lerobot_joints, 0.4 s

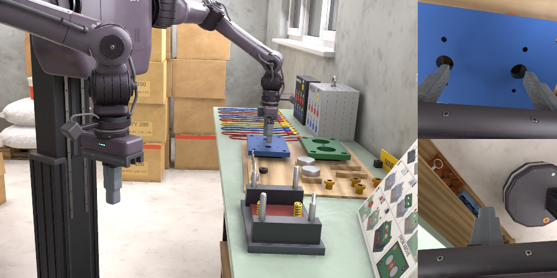R joints 104 71 -121 122 -72 -6 49, 370 -299 167, 0 0 -100, -100 0 0, 0. L joints 82 95 -119 74 -55 11 -78, 264 657 74, 0 -1 -100, 50 -86 1, 100. Torso joints 843. Base. Camera 919 -878 491, -50 83 -26, 85 52 3
{"right_j1.pos": 103.8, "right_j2.pos": 70.7, "right_j3.pos": -121.4, "right_j4.pos": 121.7, "right_j5.pos": -71.7, "right_j6.pos": -5.8, "right_j7.pos": 48.6, "right_grip.pos": 0, "left_j1.pos": 82.4, "left_j2.pos": 95.1, "left_j3.pos": -118.5, "left_j4.pos": 73.7, "left_j5.pos": -55.3, "left_j6.pos": 10.5, "left_j7.pos": -78.1, "left_grip.pos": 91, "t1.pos": 842.6, "forward.pos": 0.0, "left.pos": 0.0, "turn_left.pos": 0.0}

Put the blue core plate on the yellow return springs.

{"right_j1.pos": 103.8, "right_j2.pos": 70.7, "right_j3.pos": -121.4, "right_j4.pos": 121.8, "right_j5.pos": -71.7, "right_j6.pos": -5.8, "right_j7.pos": 48.6, "right_grip.pos": 0, "left_j1.pos": 81.5, "left_j2.pos": 94.5, "left_j3.pos": -119.0, "left_j4.pos": 72.0, "left_j5.pos": -54.0, "left_j6.pos": 11.5, "left_j7.pos": -80.7, "left_grip.pos": 91, "t1.pos": 842.6, "forward.pos": 0.0, "left.pos": 0.0, "turn_left.pos": 0.0}
